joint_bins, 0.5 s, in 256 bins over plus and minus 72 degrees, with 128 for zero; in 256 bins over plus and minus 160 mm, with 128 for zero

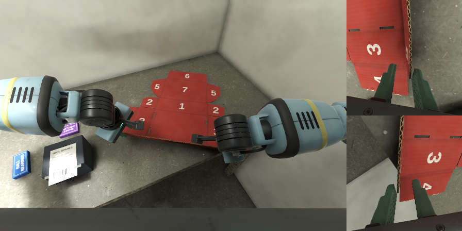R joints 101 37 -100 127 -128 98 -5, 415 -178 69, 33 -25 -91, 94 16 30, 26. L joints 111 43 -108 119 61 -68 145, 474 168 69, 31 -4 -95, -84 46 -30, 26. Torso joints 440. Base. Head 0 52. Camera 170 0 545, 62 0 -79, 0 -100 0

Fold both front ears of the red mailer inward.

128 128 128 128 128 128 128 47 128 128 128 128 128 128 128 46 128 128 128 128 128 128
